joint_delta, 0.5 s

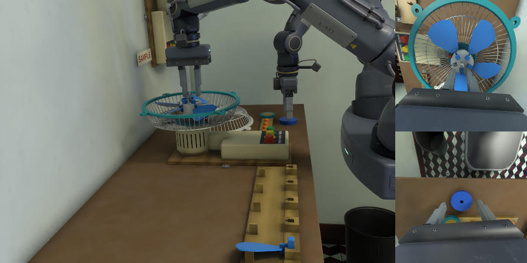R joints 37 21 27 132 -54 37 28, 319 -274 37, 0 0 -100, -10 99 0, 73. L joints -17 56 20 57 -34 82 -50, 568 -5 175, -1 0 -100, 100 1 -1, 25. Torso joints 468. Base. Camera 311 1009 407, 23 -92 -31, -97 -21 -8

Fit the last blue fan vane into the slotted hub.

L545383482628531474591496 B500500500
